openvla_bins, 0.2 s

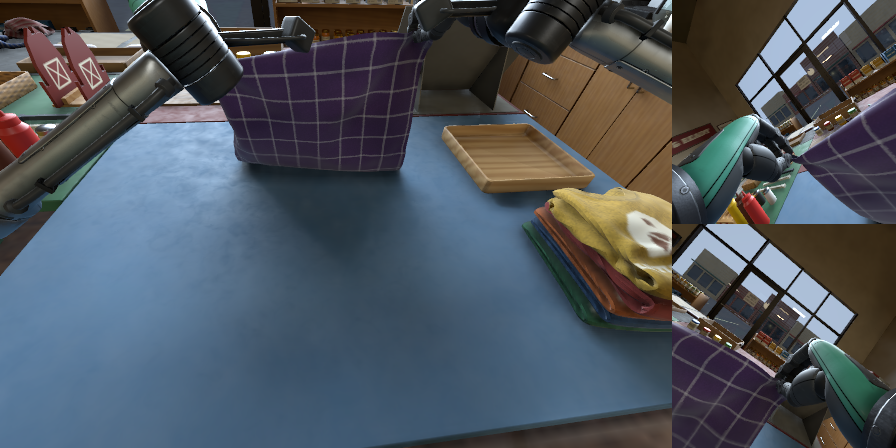R 121 -287 421, -19 -3 98, -14 -99 -5, 0, tips 14 43 123, 21 53 125, 4 52 125, -13 47 122, -28 49 110. L -194 -238 403, -32 2 95, 29 95 8, 0, tips 15 -46 122, 22 -57 125, 4 -53 123, -12 -52 122, -28 -53 109. Base. Head -6 30. Camera 378, 3 -70 -71

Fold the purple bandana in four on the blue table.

128 151 128 120 128 124 0 128 128 128 128 128 128 128 128 128 128 128 128 128 128 128 129 152 127 121 128 124 1 128 128 128 128 128 128 128 128 128 128 128 128 128 128 128 128 128 128 128 128
